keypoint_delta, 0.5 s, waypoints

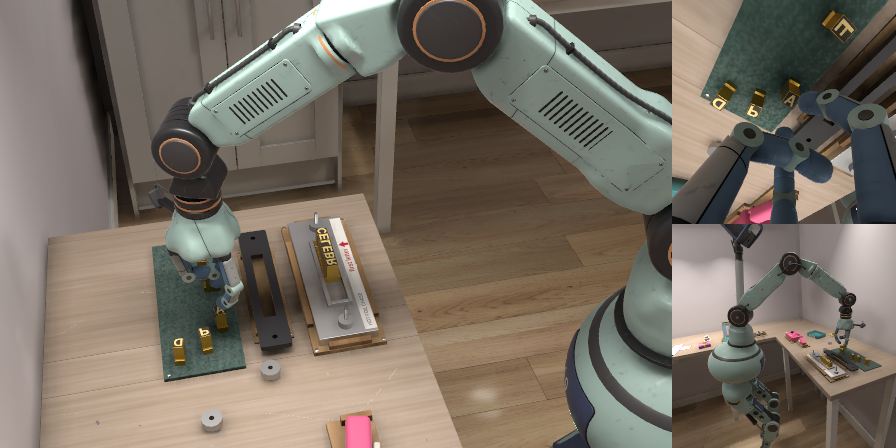R -172 843 842, 0 100 0, 95 0 30, 33, tips 0 28 102, 20 11 147, -20 12 147. Base. Camera 922, 0 65 76, 100 0 0

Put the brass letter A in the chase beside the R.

R498535501505501498497501496t500500501i500500500m500500500 B500500500
